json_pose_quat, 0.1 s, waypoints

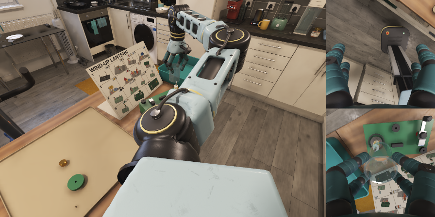R 83 -749 255, 1 1 -100, 80 60 1, 36, tips 19 -26 131, 19 26 131, -19 26 131, -19 -26 131. L 328 226 345, 0 0 -100, 0 -100 0, 112, tips 19 66 131, 19 -66 131, -19 -66 131, -19 66 131. Base. Head -83 44. Camera 60 -84 623, 9 -71 -69, -99 -12 0
{"right": {"position": [0.083, -0.749, 0.255], "rotation": [0.004, 0.445, 0.896, 0.006], "gripper": 0.036, "thumb": [0.019, -0.026, 0.131], "index": [0.019, 0.026, 0.131], "middle": [-0.019, 0.026, 0.131], "ring": [-0.019, -0.026, 0.131]}, "left": {"position": [0.328, 0.226, 0.345], "rotation": [0.000, 1.000, 0.000, 0.000], "gripper": 0.112, "thumb": [0.019, 0.066, 0.131], "index": [0.019, -0.066, 0.131], "middle": [-0.019, -0.066, 0.131], "ring": [-0.019, 0.066, 0.131]}, "base": [0.000, 0.000, 0.000], "head": [-1.450, 0.767]}

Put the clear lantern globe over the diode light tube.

{"right": {"position": [0.072, -0.757, 0.250], "rotation": [0.002, 0.455, 0.890, 0.001], "gripper": 0.021, "thumb": [0.019, -0.015, 0.128], "index": [0.019, 0.009, 0.126], "middle": [-0.019, 0.008, 0.126], "ring": [-0.019, -0.009, 0.126]}, "base": [0.000, 0.000, -0.001], "head": [-1.448, 0.766]}
